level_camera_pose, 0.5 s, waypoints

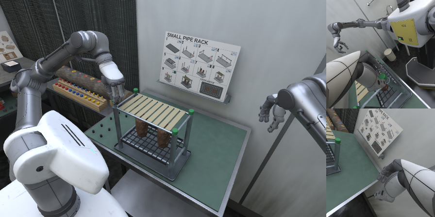R 379 408 480, 0 100 0, 6 0 100, 35, tips 14 25 135, 26 76 136, 7 76 136, -11 44 71. L -184 435 634, 2 100 -3, -70 3 72, 12, tips 16 -35 134, 26 -64 135, 6 -63 135, -11 -47 60. Base. Camera 745, 3 60 80, 100 -4 0
R595602370500600500506500600035t500500500i500500500m500500500r500500500 L454609408502600497430503572012t500500500i500500500m500500500r500500500 B500500500

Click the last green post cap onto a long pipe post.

L454614408502600497430504572000t498487496i498508497m500504498r500501500
